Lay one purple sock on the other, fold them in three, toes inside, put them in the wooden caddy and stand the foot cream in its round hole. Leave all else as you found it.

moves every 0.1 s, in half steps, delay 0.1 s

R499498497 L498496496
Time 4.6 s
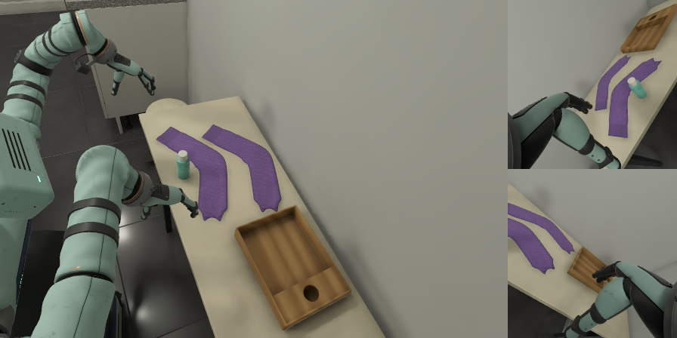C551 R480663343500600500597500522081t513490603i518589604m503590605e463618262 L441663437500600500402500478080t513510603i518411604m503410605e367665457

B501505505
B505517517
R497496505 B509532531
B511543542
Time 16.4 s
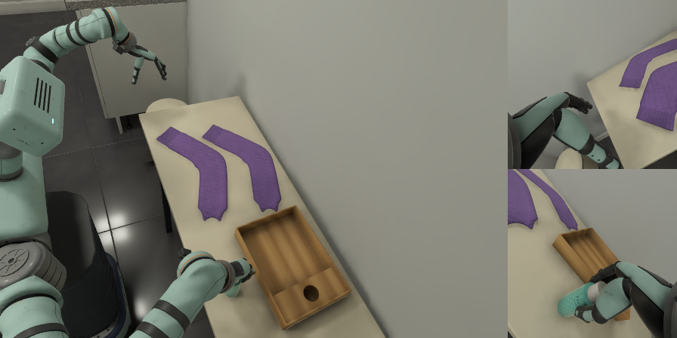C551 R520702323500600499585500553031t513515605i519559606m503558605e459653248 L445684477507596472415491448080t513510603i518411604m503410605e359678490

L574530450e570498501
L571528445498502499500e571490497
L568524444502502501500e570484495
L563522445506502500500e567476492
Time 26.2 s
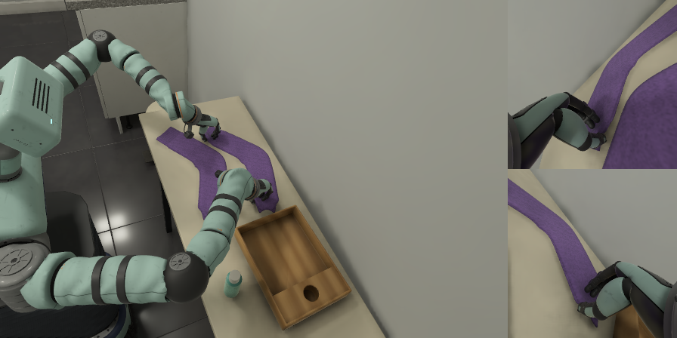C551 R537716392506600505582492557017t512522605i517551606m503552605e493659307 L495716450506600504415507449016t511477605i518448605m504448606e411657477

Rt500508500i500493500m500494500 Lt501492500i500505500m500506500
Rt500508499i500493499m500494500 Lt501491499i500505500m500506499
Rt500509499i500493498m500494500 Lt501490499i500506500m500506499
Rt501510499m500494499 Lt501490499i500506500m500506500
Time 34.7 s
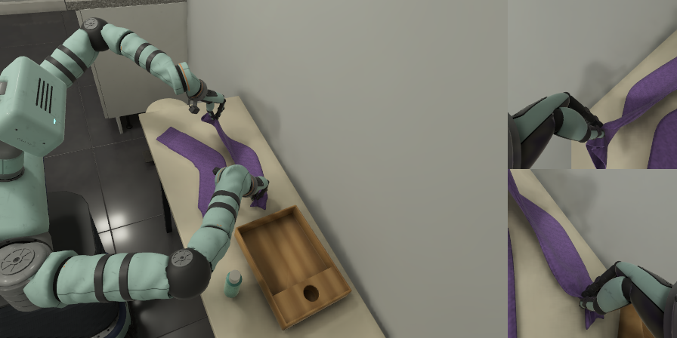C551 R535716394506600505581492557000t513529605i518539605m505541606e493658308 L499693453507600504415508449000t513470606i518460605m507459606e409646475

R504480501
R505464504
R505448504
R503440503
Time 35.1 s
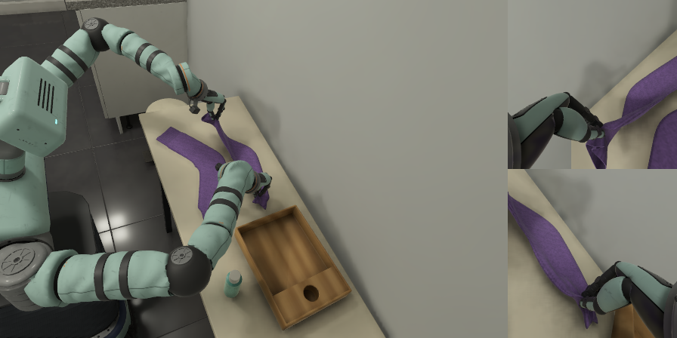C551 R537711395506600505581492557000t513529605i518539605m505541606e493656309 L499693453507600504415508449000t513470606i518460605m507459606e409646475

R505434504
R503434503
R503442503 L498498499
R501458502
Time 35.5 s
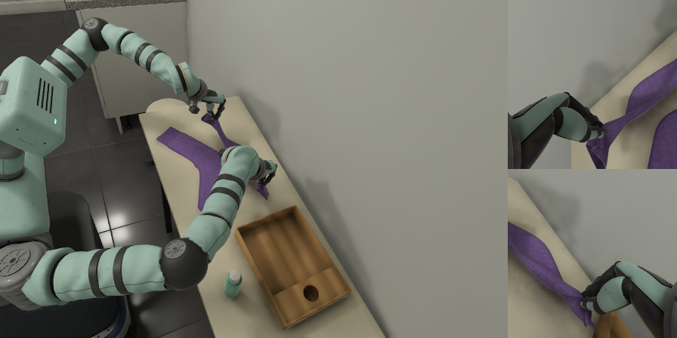C551 R538697396506600505581492557000t513529605i518539605m505541606e491651310 L499693453507600504415508449000t513470606i518460605m507459606e409646475

R500476500
R498488499
hold
hold
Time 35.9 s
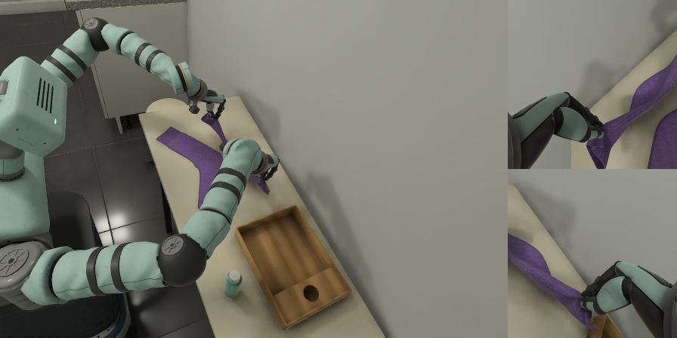C551 R538693397506600505581492557000t513529605i518539605m505541606e490648310 L499693453507600504415508449000t513470606i518460605m507459606e409646475

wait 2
R488496499500504500500 L487494503500502500500
R476492497500510500500 L471490508500504500500
R459486499501516498500 L450486515500506500500
R444482499500522500500 L434484521500506500500
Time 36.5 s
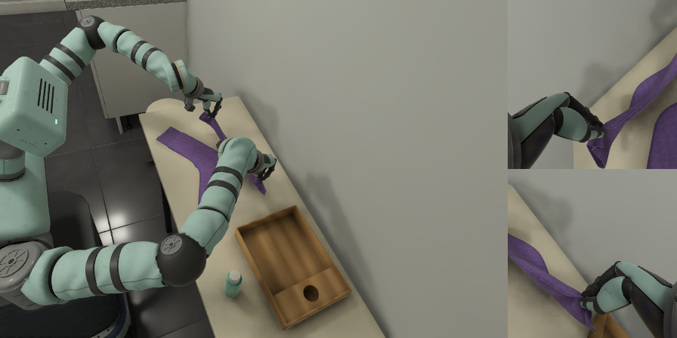C551 R535693396507600504584492553000t513529605i518539605m505541606e490647310 L495692454507600504414508450000t513470606i518460605m507459606e406646476

R438488493500522500500 L427490517500506500500
R435498486498518499500 L426498506500506500500
R439512474498512501500 L430512489
R443526465499506502500 L436526478499502502500
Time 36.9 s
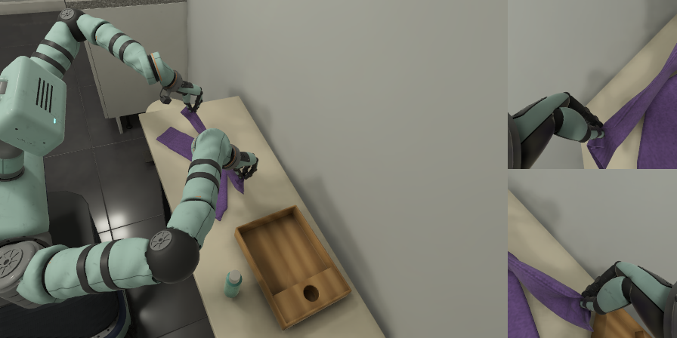C551 R522692394508600503591491540000t513529605i518539605m505541606e487641309 L479691457508600504412509454000t513470606i518460605m507459606e391646482

R451536461 L443534474
R456540465 L449540473
R461544470 L456544473
R463544475 L463544477
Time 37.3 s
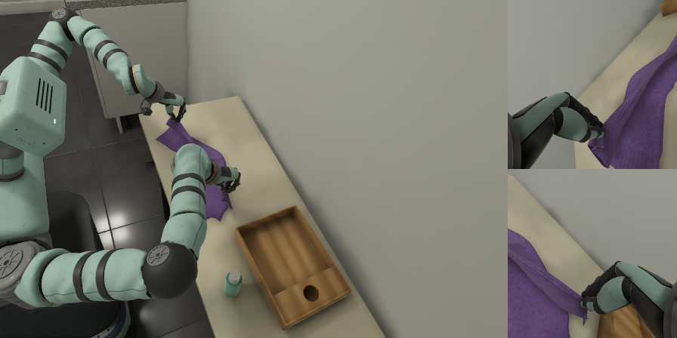C551 R511700386508600503592491538000t513529605i518539604m505541606e487641302 L467700451508600504411509455000t513470606i518460605m507459606e384648485

R468542481 L471542479
R475540487e505510505 L477540479
R479536494e505510512 L485536479e522504496
R482530499 L492532483499500502500e524506496
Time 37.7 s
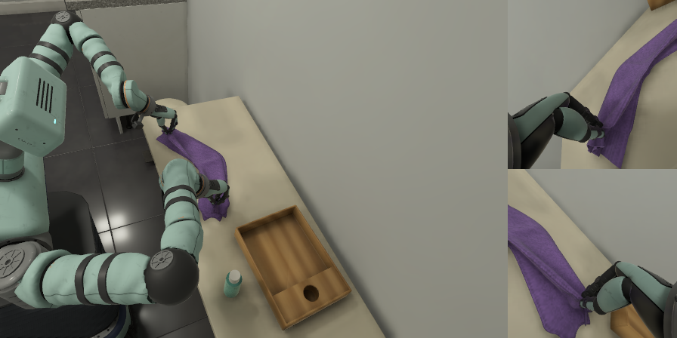C551 R505710383508600503592492538000t513529605i518539604m505541606e488644301 L462710446507600504411508455000t513470606i518460605m507459606e385651486

R485522500 L495520488
R492514500 L496512493
R496504499 L497504495
hold
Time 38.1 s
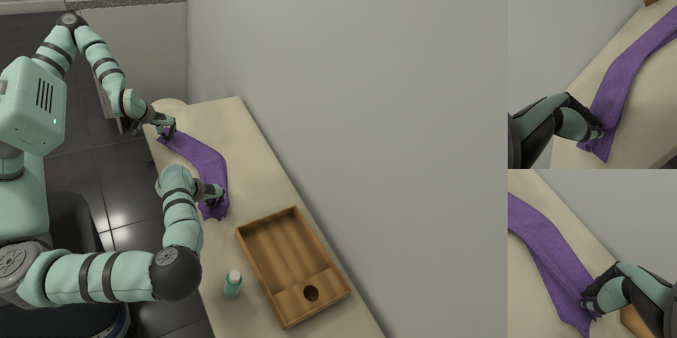C551 R503715383507600503592492538000t513529605i518539604m505541606e489646303 L461715444507600503411508455000t513470606i518460605m507459606e388652485

hold
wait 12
R498496499t502521492i499491496m499494496 L499496498t502477491i499509496m497506496
R498494499t501505497i500507501m499508499 L499494498t501494497i500494501m497493499
R498492499t500488499i500521502m498522501 L498492499t500513499i500479502m498479500
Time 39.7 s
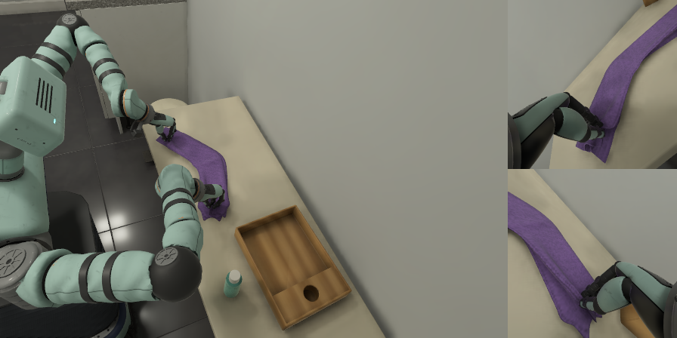C551 R503715383507600503592492539000t513530605i519539605m505541606e489646303 L461714444507600503411507455000t513469606i519460605m505459606e388652485

R499492498t501480500i499527501m499525501 L498492499t500520499i500477501m499475500
R499492498t500479501i499522499m499517500 L499492498t500521500i499478499
R498492499t500489501i499511499m500508499 L501490498t500511499i499489498m500491499
R498486499500496500500t500496500 L500486500500504500500i499496499
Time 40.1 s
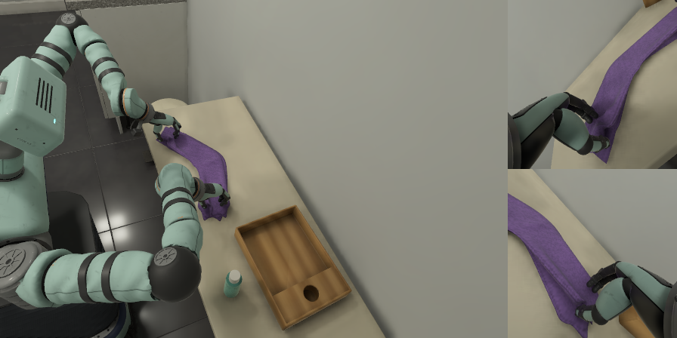C551 R503713383507600503592492539039t513514604i518565605m503564606e489645303 L461713444507600503411508455039t513486605i518435606m503434606e388651485

R499480498500492500500 L498480499500510500500t500501500
R499478498500486500500 L498478499500520500500
R499480498500480500500 L500480500500526500500
R499486496499476502500 L501488502500532500500
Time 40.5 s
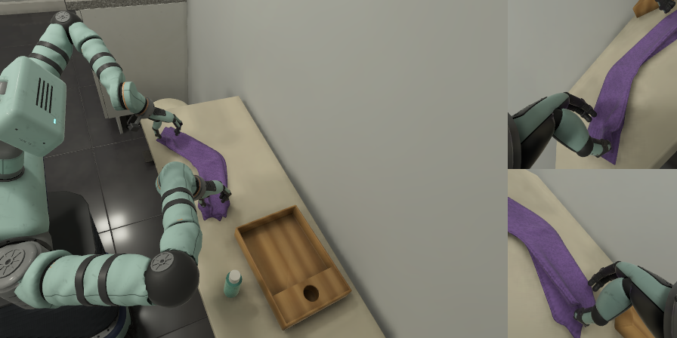C551 R503710383507600503588492546042t513512604i518567605m504566606e488644300 L461710444507600503407507465043t513488604i518433605m504433605e384651486

R502494494499472502500 L501494504500534500500
R502498494500470500500 L501498504499536502500
R501498496500472500500 L503498503499536502500
R501498496499472502500 L503496505500536500500
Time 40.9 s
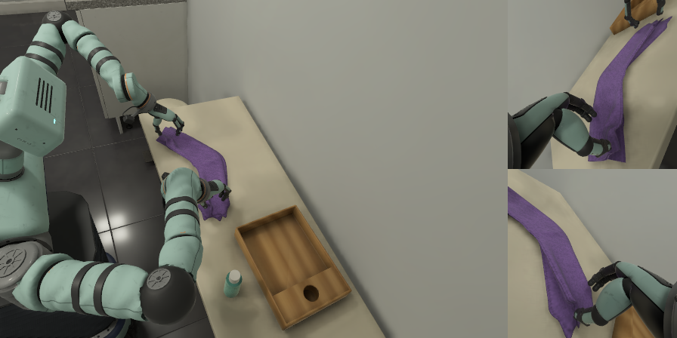C551 R503709382506600504577493564042t513512604i518567605m504566606e487645294 L462709445506600501401506490043t513488605i518434605m504433605e378652487

R500498494499472502500 L501498504500536500500
R500498494500472500500 L501498504500536500500
R501498496500472500500 L503498505502536501500
R501498496499472502500 L503498505502536501500
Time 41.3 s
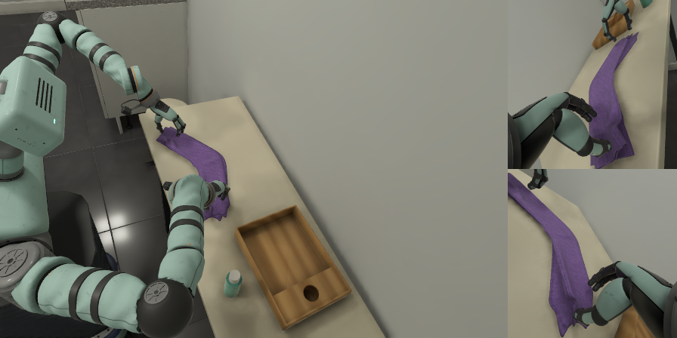C551 R504709381504600504561494579042t513512604i518567605m504566606e487647289 L463709447506600499402506518043t513488605i518434605m504433605e374653487

R501500496499472502500 L503498505499534502500
R499508496499474502500 L501506502499532502500
R499514496500478500500 L500514500500528500500
R499522498500484500500 L500522500500522500500
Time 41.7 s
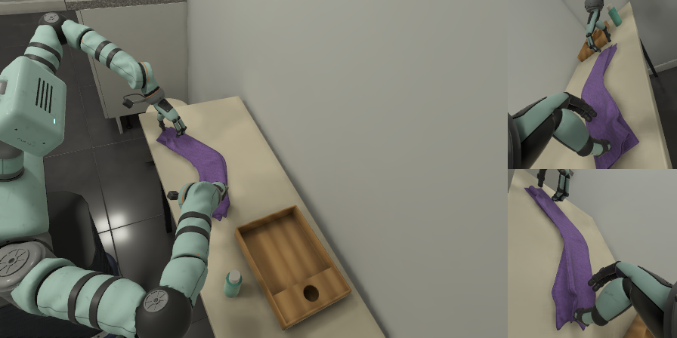C551 R504711381502600504544495590042t513512604i518567605m504566606e487649286 L463711447504600498409505542042t513488605i518434605m504433605e374654488

R498526499499490502500 L498526499500514500500e515504500
R498520499500494500500 L498520499502508501500e513500499
R497510497500498500500 L498510499e510506501
R497504497 L499504498500500500500
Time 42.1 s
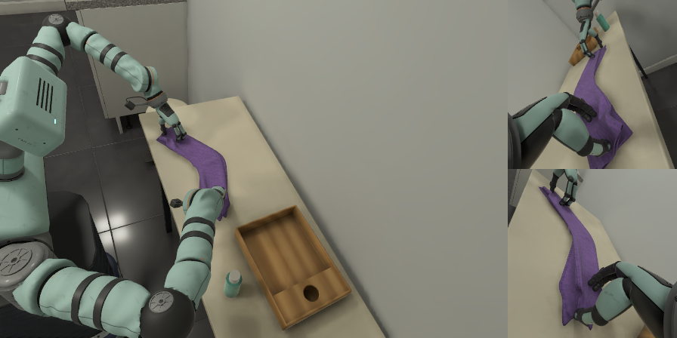C551 R504716381502600504537495593042t513512604i518567605m504566606e488652286 L463716448504600498414504551043t513489605i518434605m504433605e376655488

hold
hold
R501502502t500504500i500497500m500497500 L501504498t500497500i500503500m500503500
R501502504t500506500i500495500m500495500 L503504497t500495500i500505500m500505500
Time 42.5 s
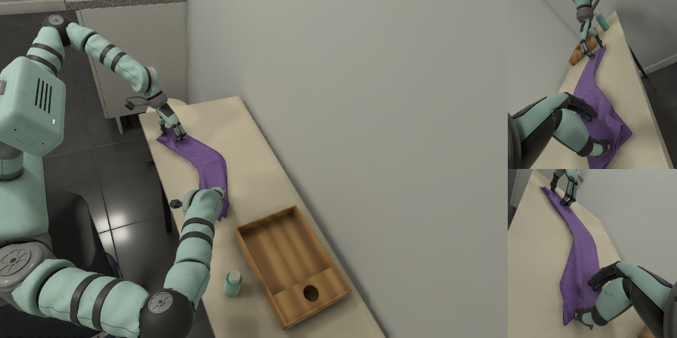C551 R504716381502600504537495593041t513512604i518566605m504566605e488652287 L463716447504600498414504551042t513489604i518434605m504433605e377656488

R501502504i500495500m500495500 L503504497i500505500
R501502504t500505500i500495500m500495500 L505504495i500505500m500505500
R501502502t500504500i500495500m500495500 L505504495t500495500i500505500m500505500
R501502502t500504500i500495500m500495500 L504504495i500505500m500505500
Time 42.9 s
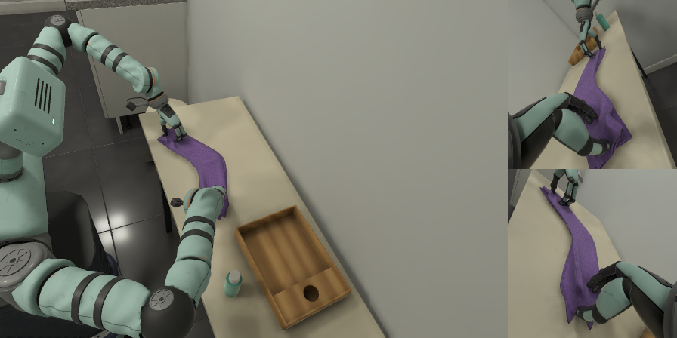C551 R504716382502600504537495593032t512517604i518561605m504561605e488652288 L464716447504600498414504551035t512487604i517440605m504439605e378656488

R501502504t500504500i500494500m500495500 L503502497t501495500i500505500m500505500
R503502505t500504500i500494500m500495500 L505504497t501495500i500505500m500505500
Rt501505500i500494500m500495500 L505504495t501495500i500505500m500505500
R501502502t501505500i500494500m500495500 L504502495t501495500i500505500m500505500
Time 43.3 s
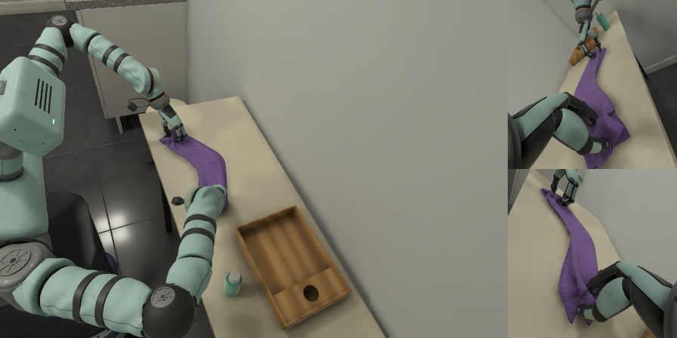C551 R505716383502600504537495593023t512520605i518556606m504555605e489652289 L466716446504600498414504551027t512485605i517445605m504445605e379656488

R501502504t500505500i500493500m500495500 L504504495t501494500i500506500m500505500
R501502504t500505500i500493500m500495500 L505504495t501494500i500506500m500505500
R501504502t500506500i500493500m500495500 L505504495t500494500i500506500m500505500
R501504502t500506500i500492499m500494500 L503504497t500494500i500507500m500505500
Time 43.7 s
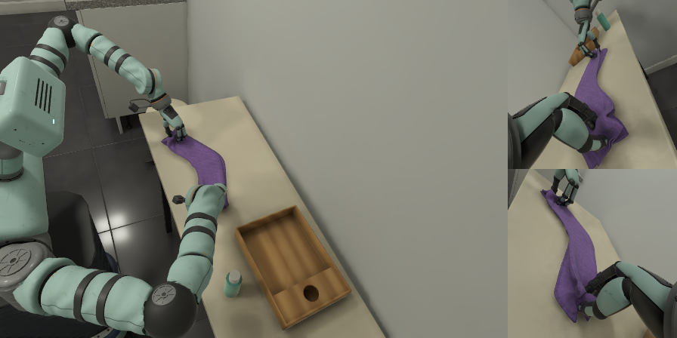C551 R505716384502600504537495593014t512523605i518549606m504550606e489652290 L467716446504600498414504551017t512481605i518451606m504451605e380656488

R501504504t500507499i500491498m500494499 L503504497t500493500i500507499m500505500
R501504504i500492498m500494499 L505504495t501493500i500508498m500505500
R502504501t500504499i500493498m500494499 Lt501493500m500505500
R500502500i500499500 Lt501498499m500506499
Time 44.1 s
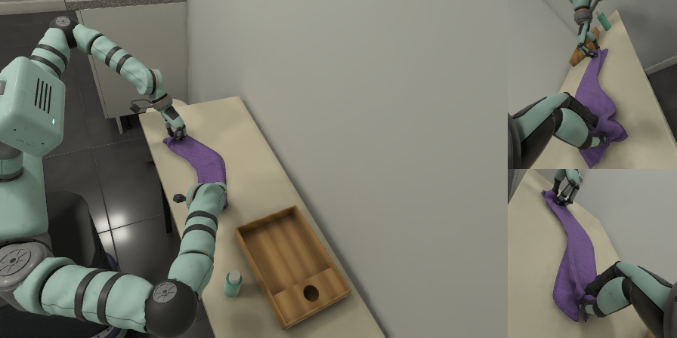C551 R505716385502600504537495593007t512525605i518543606m504545606e489652291 L468716445504600498414504551007t512477605i518458605m504456606e382656488

R499496502498500499500m500494500 Lt501495499i500502499m500504499
R501486504494500500500t501509498i499495498m500498499 Lt501486497i499506498m500503498
R499470510490500499500t501518495i498489496m500496497 Lt502478493i498511495m500505496
R497454520487500496500t502525491i498485493m501493495 Lt503473490i498515493m501507496
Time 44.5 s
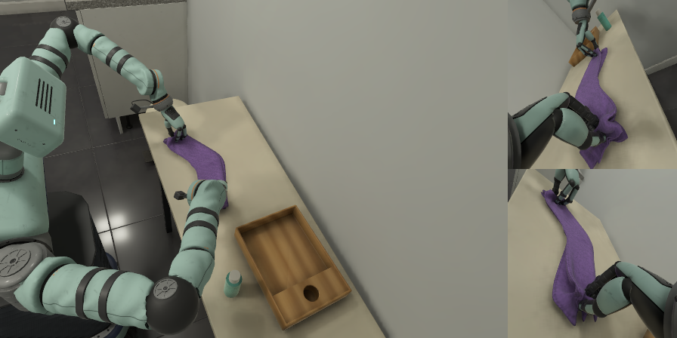C551 R506714386502600501537498593004t513525605i518541605m503542606e489651292 L468716445504600498414504551004t512475605i518459605m503459605e382656488

R495448532485502496500t502526490i498484493e496460553 Lm501507496
R496448543483502495500
R495456555480500490500
R492466566480500488500t502526490m500492496 Lm500508496
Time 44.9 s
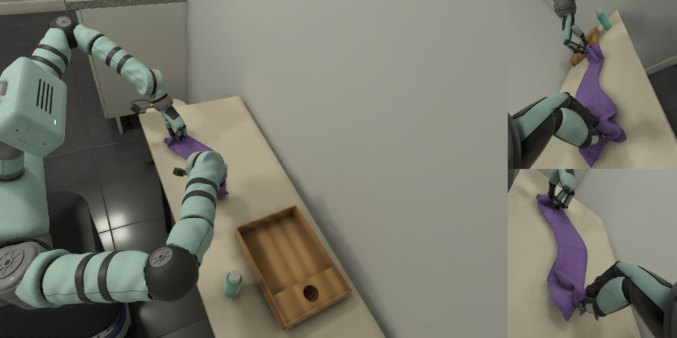C551 R505704393506599489538509592002t513526605i518540605m505542605e488643302 L468716445504600498414505551002t512474605i517459605m504458605e382656488

R487482569480500490500
R481496567480500490500m499492496
R477510560482500489500
R475520551486500490500
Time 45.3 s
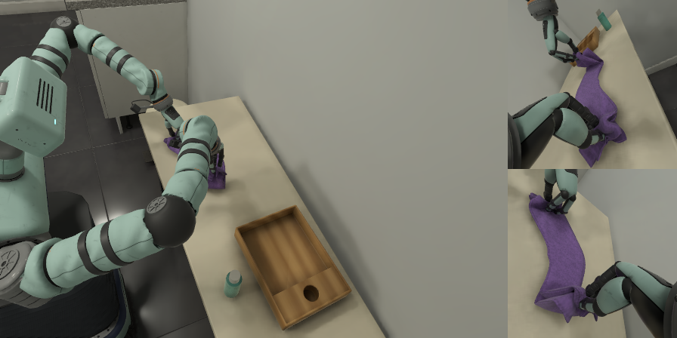C551 R501702409514595472539521590002t513526605i518540605m503542605e483638328 L468716445504600498414505551002t512474605i518459605m503458605e382656488

R477526544488500492500t503527489i497485492m501492496
R482526534491500493500
R487520523495498495500
R492514512497498497500
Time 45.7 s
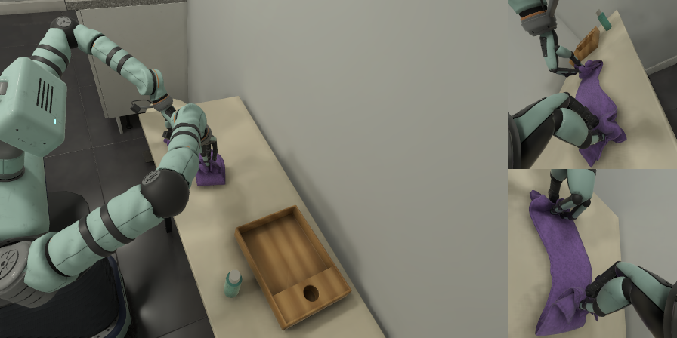C551 R497707417518592465540525588002t513527605i518540605m505542605e479639339 L468716445504600498414505551002t512474605i518459605m503458605e382656488

R495506503
hold
hold
hold
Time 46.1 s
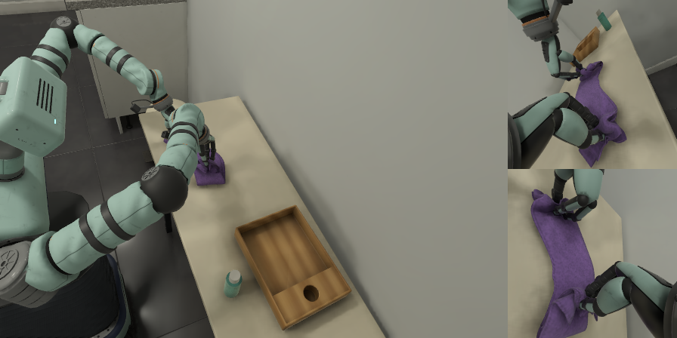C551 R497708418519591464540526588002t513527605i518540605m505542605e478640342 L468716445504600498414505551002t512474605i518459605m503458605e381656488

hold
hold
R501498498
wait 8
R501500498502500501500t503526490i498486493
R503500497505500504500t501516494i499496497m499500498
R505500495509500505500t500500498i500512501m499513500
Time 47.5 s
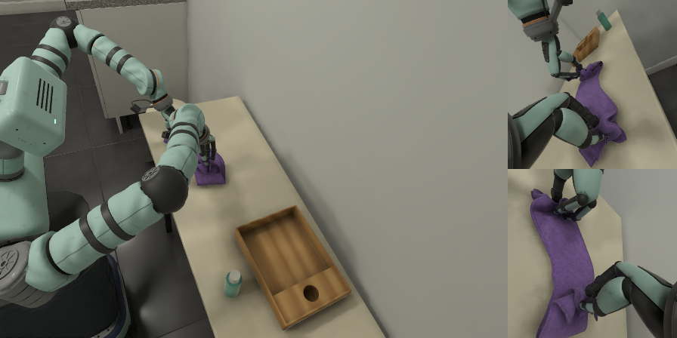C551 R497708418519592465540526588002t513527605i518540605m505542605e479641341 L468716445504600498414505551002t512474605i518459605m503458605e381656488

R507502491515500506500t500491499i500519501m499518500
R511502484520500510500t500488500i500520500m499517500
R515502477523500513500
R517504469527500514500i500505500m499504500
